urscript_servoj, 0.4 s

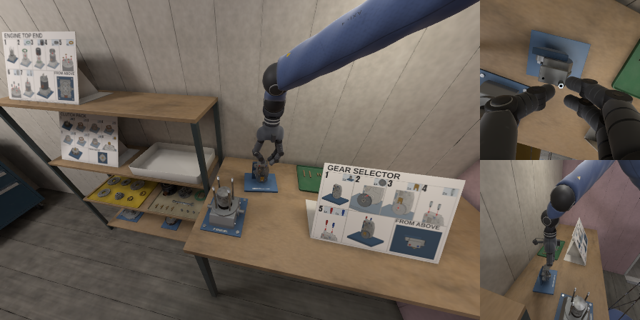R joints 131 6 -131 103 -47 32 -108, 727 58 1002, 0 0 -100, 39 -92 0, 14, tips 0 -19 176, 15 17 178, -15 17 178. Torso joints 624. Base. Camera 140 20 1452, 76 21 -62, 27 -96 0
servoj([2.2779, 0.1112, -2.2827, 1.8026, -0.8239, 0.5532, -1.8933])
rq_move(232)
set_thumb([0.000, -0.019, 0.176])
set_index([0.015, 0.017, 0.178])
set_middle([-0.015, 0.017, 0.178])
set_torso([0.624])
set_base([0.000, 0.000, 0.0000])

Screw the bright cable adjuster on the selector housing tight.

servoj([2.3163, 0.0810, -2.3633, 1.8083, -0.7128, 0.5737, -2.6074])
rq_move(252)
set_thumb([0.000, -0.012, 0.176])
set_index([0.015, 0.009, 0.178])
set_middle([-0.015, 0.011, 0.178])
set_base([0.000, 0.000, -0.0003])
